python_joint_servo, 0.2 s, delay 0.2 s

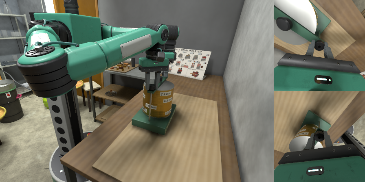R joints 78 49 -70 109 -94 103 118, 556 -248 237, -1 0 -100, -87 -50 0, 29. L joints 89 11 -85 83 -91 94 -94, 603 -43 237, -1 -1 -100, -24 97 -1, 29. Torso joints 679. Base. Camera 610 -815 467, -19 89 -41, 98 22 3
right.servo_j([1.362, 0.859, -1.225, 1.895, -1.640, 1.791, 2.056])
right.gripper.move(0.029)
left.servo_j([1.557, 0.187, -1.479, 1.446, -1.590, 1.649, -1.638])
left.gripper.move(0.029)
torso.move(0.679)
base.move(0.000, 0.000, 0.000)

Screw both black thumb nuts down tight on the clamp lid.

right.servo_j([1.366, 0.853, -1.229, 1.890, -1.642, 1.801, 2.075])
right.gripper.move(0.055)
left.servo_j([1.558, 0.190, -1.479, 1.454, -1.598, 1.643, -1.651])
left.gripper.move(0.055)
